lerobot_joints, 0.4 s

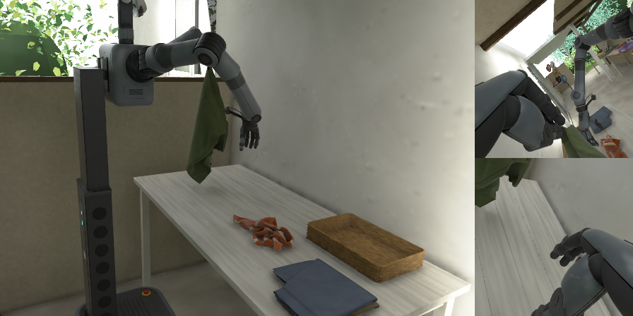R joints 85 88 -123 103 -42 19 130, 496 -272 1145, -12 1 -99, 77 63 -8, 79, tips 17 -1 124, 28 94 125, 6 94 125, -17 94 121. L joints 52 68 -18 98 145 -78 -51, 510 133 1495, -7 -57 -82, 11 81 -58, 0, tips 14 -36 123, 24 -48 124, 6 -49 125, -13 -48 121. Torso joints 940. Base. Camera -393 -1690 1548, 50 83 -27, 86 -50 4
{"right_j1.pos": 84.9, "right_j2.pos": 88.3, "right_j3.pos": -123.2, "right_j4.pos": 103.3, "right_j5.pos": -41.8, "right_j6.pos": 18.6, "right_j7.pos": 130.3, "right_grip.pos": 82, "right_thumb_x.pos": 16.9, "right_thumb_y.pos": -0.9, "right_thumb_z.pos": 123.5, "right_index_x.pos": 27.9, "right_index_y.pos": 94.2, "right_index_z.pos": 124.7, "right_middle_x.pos": 5.6, "right_middle_y.pos": 94.1, "right_middle_z.pos": 124.8, "right_ring_x.pos": -16.8, "right_ring_y.pos": 94.0, "right_ring_z.pos": 121.3, "left_j1.pos": 51.6, "left_j2.pos": 67.9, "left_j3.pos": -18.5, "left_j4.pos": 98.0, "left_j5.pos": 145.1, "left_j6.pos": -77.8, "left_j7.pos": -51.3, "left_grip.pos": 0, "left_thumb_x.pos": 13.8, "left_thumb_y.pos": -35.7, "left_thumb_z.pos": 123.0, "left_index_x.pos": 23.6, "left_index_y.pos": -48.3, "left_index_z.pos": 124.2, "left_middle_x.pos": 5.6, "left_middle_y.pos": -49.1, "left_middle_z.pos": 125.1, "left_ring_x.pos": -12.6, "left_ring_y.pos": -47.6, "left_ring_z.pos": 121.3, "t1.pos": 940.0, "forward.pos": 0.0, "left.pos": 0.0, "turn_left.pos": 0.0}

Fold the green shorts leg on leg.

{"right_j1.pos": 64.5, "right_j2.pos": 82.0, "right_j3.pos": -105.3, "right_j4.pos": 103.9, "right_j5.pos": -20.4, "right_j6.pos": 21.9, "right_j7.pos": 95.8, "right_grip.pos": 82, "right_thumb_x.pos": 16.8, "right_thumb_y.pos": -1.7, "right_thumb_z.pos": 123.5, "right_index_x.pos": 28.3, "right_index_y.pos": 94.1, "right_index_z.pos": 124.7, "right_middle_x.pos": 5.6, "right_middle_y.pos": 94.2, "right_middle_z.pos": 124.5, "right_ring_x.pos": -16.9, "right_ring_y.pos": 94.2, "right_ring_z.pos": 121.3, "left_j1.pos": 51.7, "left_j2.pos": 67.9, "left_j3.pos": -18.4, "left_j4.pos": 98.1, "left_j5.pos": 145.2, "left_j6.pos": -77.8, "left_j7.pos": -51.2, "left_grip.pos": 0, "left_thumb_x.pos": 21.5, "left_thumb_y.pos": -73.0, "left_thumb_z.pos": 104.2, "left_index_x.pos": 21.6, "left_index_y.pos": -25.6, "left_index_z.pos": 112.3, "left_middle_x.pos": 5.6, "left_middle_y.pos": -36.9, "left_middle_z.pos": 118.2, "left_ring_x.pos": -12.2, "left_ring_y.pos": -48.3, "left_ring_z.pos": 121.3, "t1.pos": 939.8, "forward.pos": 0.0, "left.pos": 0.0, "turn_left.pos": 0.0}
